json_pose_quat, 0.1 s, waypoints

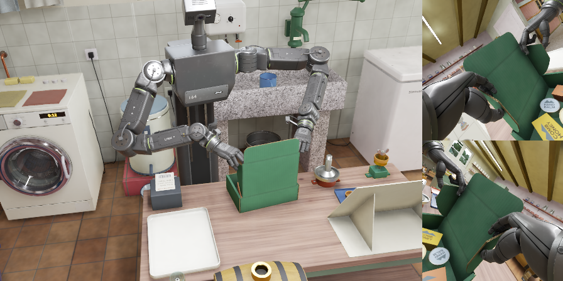R 489 4 190, 33 34 -88, 76 45 46, 34, tips 13 17 105, 20 63 106, 5 63 105, -8 34 55, -18 33 50. L 499 223 189, 31 -37 -88, -72 51 -47, 31, tips 13 -19 104, 20 -63 105, 5 -62 105, -8 -34 56, -17 -33 50. Base. Camera 1541 -433 1004, -81 26 -52, 32 95 -4
{"right": {"position": [0.489, 0.004, 0.190], "rotation": [0.062, 0.466, 0.850, 0.236], "gripper": 0.034, "thumb": [0.013, 0.017, 0.105], "index": [0.020, 0.063, 0.106], "middle": [0.005, 0.063, 0.105], "ring": [-0.008, 0.034, 0.055], "little": [-0.018, 0.033, 0.050]}, "left": {"position": [0.499, 0.223, 0.189], "rotation": [0.058, -0.430, 0.868, -0.240], "gripper": 0.031, "thumb": [0.013, -0.019, 0.104], "index": [0.020, -0.063, 0.105], "middle": [0.005, -0.062, 0.105], "ring": [-0.008, -0.034, 0.056], "little": [-0.017, -0.033, 0.050]}, "base": [0.000, 0.000, 0.000]}

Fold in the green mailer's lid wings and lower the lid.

{"right": {"position": [0.492, -0.008, 0.190], "rotation": [0.056, 0.348, 0.913, 0.204], "gripper": 0.037, "thumb": [0.016, 0.014, 0.105], "index": [0.020, 0.062, 0.105], "ring": [-0.009, 0.034, 0.055], "little": [-0.017, 0.033, 0.049]}, "left": {"position": [0.502, 0.235, 0.190], "rotation": [0.049, -0.307, 0.928, -0.205], "gripper": 0.037, "thumb": [0.016, -0.014, 0.105], "middle": [0.004, -0.063, 0.106], "ring": [-0.008, -0.034, 0.055], "little": [-0.018, -0.033, 0.050]}, "base": [0.000, 0.001, 0.000]}
